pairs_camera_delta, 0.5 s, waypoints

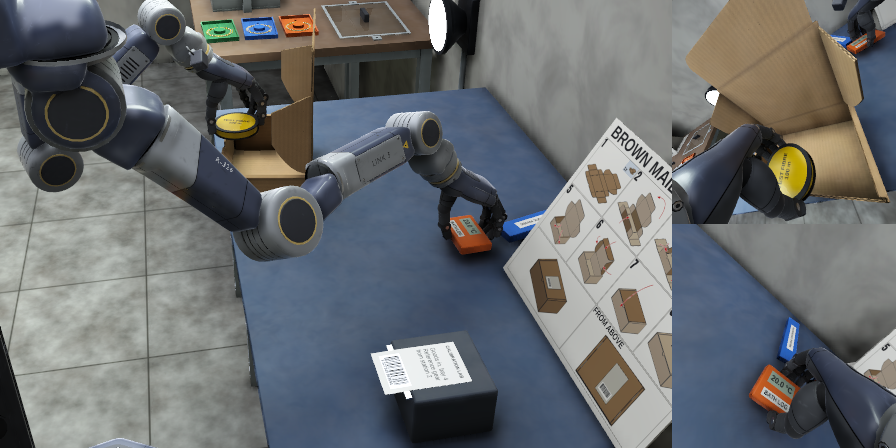R 221 9 1403, 0 83 55, 95 -17 26, 51, tips 15 15 124, 21 81 125, 4 81 125, -13 80 122, -27 84 109. L -184 -188 1521, 0 83 55, -89 25 -38, 77, tips 15 0 124, 21 -92 125, 4 -92 125, -13 -85 122, -27 -87 110. Base. Camera 1638, 0 -83 -55

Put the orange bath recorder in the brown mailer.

R: position x=-15 y=-53 z=-55 rotation rx=-0.1 ry=-0.8 rz=-0.6 grip=-15 thumb thumb_x=+0 thumb_y=+22 thumb_z=-4 index index_x=+0 index_y=-13 index_z=-2 middle middle_x=+0 middle_y=-7 middle_z=-1 ring ring_x=+0 ring_y=-3 ring_z=+0 little little_x=+0 little_y=-1 little_z=+0 | L: position x=+0 y=+0 z=+0 rotation rx=+0.1 ry=+0.0 rz=+0.0 grip=-15 thumb thumb_x=+0 thumb_y=-22 thumb_z=+0 index index_x=-1 index_y=+14 index_z=+1 middle middle_x=+1 middle_y=+7 middle_z=-1 ring ring_x=+0 ring_y=+1 ring_z=+0 little little_x=-1 little_y=-1 little_z=-1 | base forward=+0 left=+0 turn_left=+0.0
